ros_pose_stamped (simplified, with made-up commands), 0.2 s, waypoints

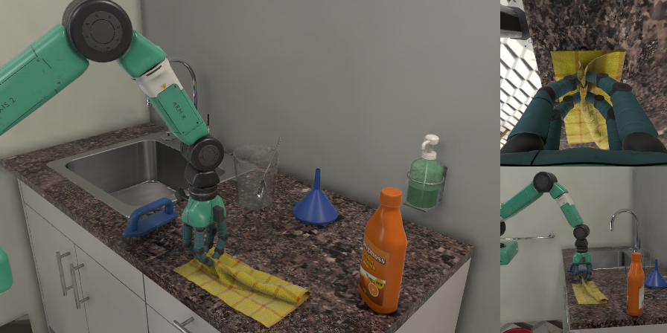R 538 -131 41, 0 0 -100, 99 11 0, 0, tips 18 -6 148, 18 9 148, -18 7 148, -18 -7 148. Camera 8 -855 636, 62 68 -39, 74 -67 1
pose: {position: {x: 0.5380, y: -0.1309, z: 0.0413}, orientation: {x: 0.667, y: 0.745, z: -0.001, w: 0.001}}
gripper: {position: 0.0000}
thumb: {thumb_x: 0.0177, thumb_y: -0.0061, thumb_z: 0.1478}
index: {index_x: 0.0184, index_y: 0.0090, index_z: 0.1480}
middle: {middle_x: -0.0184, middle_y: 0.0069, middle_z: 0.1477}
ring: {ring_x: -0.0184, ring_y: -0.0073, ring_z: 0.1476}

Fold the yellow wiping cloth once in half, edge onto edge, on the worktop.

pose: {position: {x: 0.5386, y: -0.1295, z: 0.0353}, orientation: {x: 0.668, y: 0.744, z: -0.001, w: 0.001}}
gripper: {position: 0.0004}
thumb: {thumb_x: 0.0182, thumb_y: 0.0301, thumb_z: 0.1223}
index: {index_x: 0.0184, index_y: -0.0401, index_z: 0.1082}
middle: {middle_x: -0.0184, middle_y: -0.0396, middle_z: 0.1086}
ring: {ring_x: -0.0184, ring_y: 0.0389, ring_z: 0.1086}
